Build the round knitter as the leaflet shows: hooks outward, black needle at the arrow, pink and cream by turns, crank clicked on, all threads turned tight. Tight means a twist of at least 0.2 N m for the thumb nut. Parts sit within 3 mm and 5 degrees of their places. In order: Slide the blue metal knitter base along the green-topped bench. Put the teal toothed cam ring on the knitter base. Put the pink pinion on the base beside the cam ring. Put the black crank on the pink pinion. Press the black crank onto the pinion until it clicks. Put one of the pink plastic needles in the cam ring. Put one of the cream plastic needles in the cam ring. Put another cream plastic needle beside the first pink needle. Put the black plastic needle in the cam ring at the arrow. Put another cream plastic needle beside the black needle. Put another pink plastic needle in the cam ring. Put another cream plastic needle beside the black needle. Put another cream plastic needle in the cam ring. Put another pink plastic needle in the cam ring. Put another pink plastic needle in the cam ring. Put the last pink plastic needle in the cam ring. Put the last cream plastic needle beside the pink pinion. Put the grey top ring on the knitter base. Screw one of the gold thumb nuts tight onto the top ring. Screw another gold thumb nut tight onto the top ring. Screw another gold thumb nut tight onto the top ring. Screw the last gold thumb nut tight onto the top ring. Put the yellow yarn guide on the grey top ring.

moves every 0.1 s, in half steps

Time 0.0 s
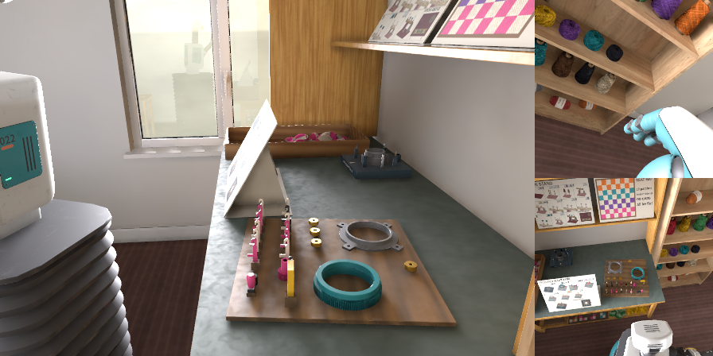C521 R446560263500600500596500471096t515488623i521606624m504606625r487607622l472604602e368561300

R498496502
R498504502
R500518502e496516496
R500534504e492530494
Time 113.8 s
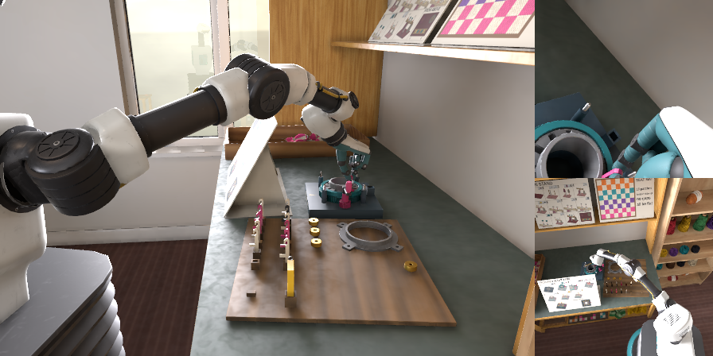C521 R558596505508600505591491541000t516538624i517553626m507545563r490543556l478542551e494523427

Rt501507498i501492497
Rt500502499i500498499
Rt500498500i500502500
Rt500496500i500503500
Rt500495500i499507500m500500501r500500501l500500501
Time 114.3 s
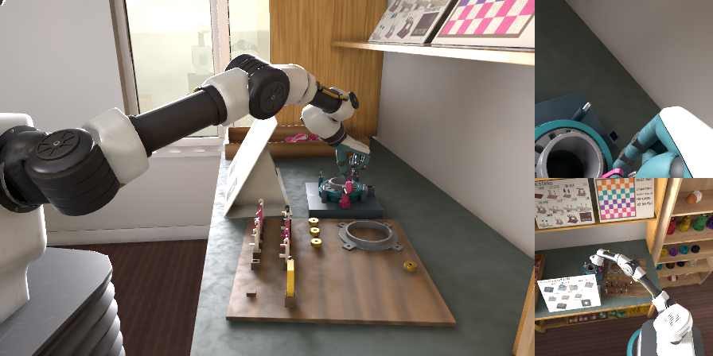C521 R558596505508600504591491541000t515536624i516555626m507545563r490543556l478542551e494523427

Rt500495500m500500502r500498504l500498504
Rt500499501i499504500m500499507r500499504l500499503
Rm500499504r500498506l501498505
Rt500501500l500500503
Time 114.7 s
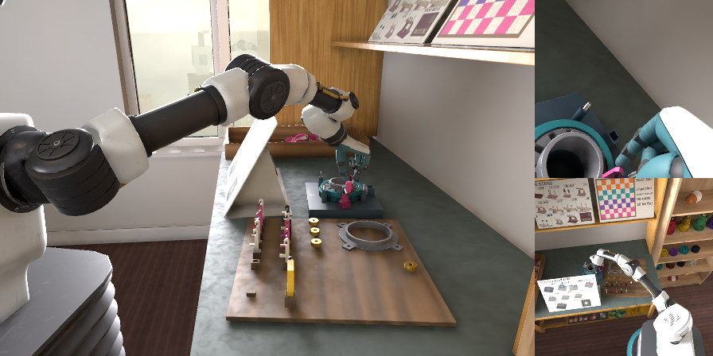C521 R558596505508600504591491541004t515533625i515561626m507544569r490541560l478540555e494523427

Rm500499504r500500504l500500503
Rr500500502l501500502
Rr500500502
Rm499500502r500500502l501500501
Rt500498500i500502499m499501502r500500502l500500501
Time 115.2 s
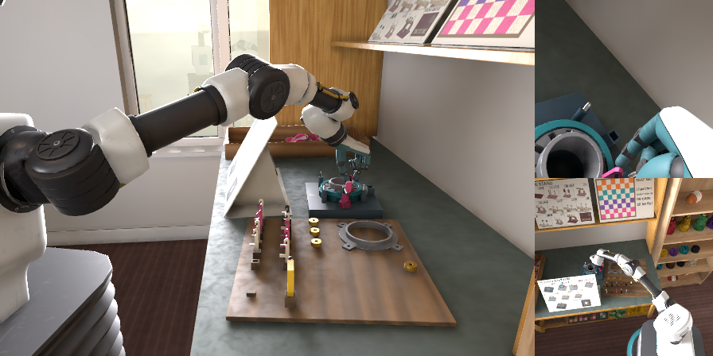C521 R558596505508600504591491541003t515533624i515561626m507542573r490540565l479540558e494523427

R498486496t500495500i500505499l500499501
R496470495m500501501
R485450483499504502500
R465434466497510505500
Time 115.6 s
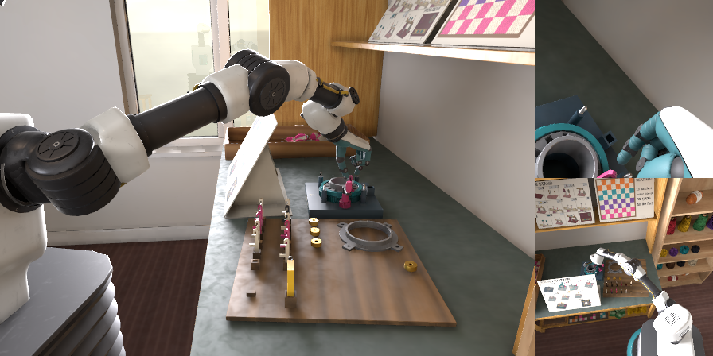C521 R558592505508600504591491540010t515529624i516565625m506544574r490540566l478539559e494520426

R441440441496518507500
R422456422496524507500
R413480409496528507500
R410492407497528505500
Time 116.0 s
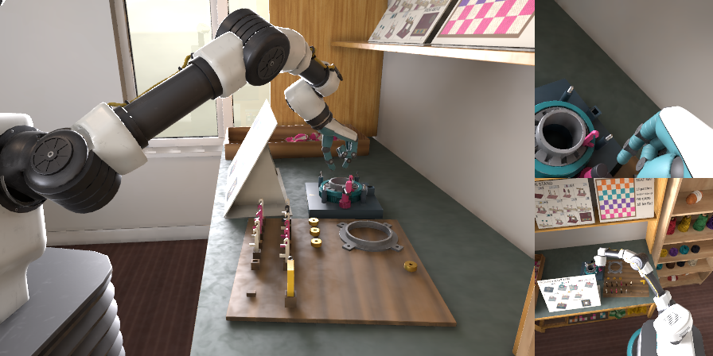C521 R545583492504600502596496527011t515528624i516565625m506544574r490540566l478539559e493504414

R408500406497530505500
R407502405498530503500
R407504405498530503500
R407506405498528503500
